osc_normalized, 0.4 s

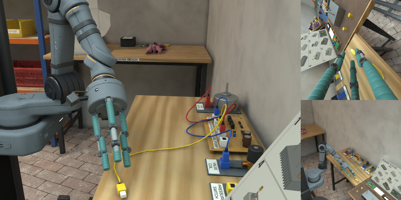R 447 -289 57, 27 -74 -61, -91 0 -41, 39. Base. Camera 567 -848 406, -7 94 -34, 100 8 1

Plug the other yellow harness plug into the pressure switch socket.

[-0.001, 0.000, -0.058, -0.028, 0.020, 0.028, 0.39, 0.000, 0.000, 0.000]
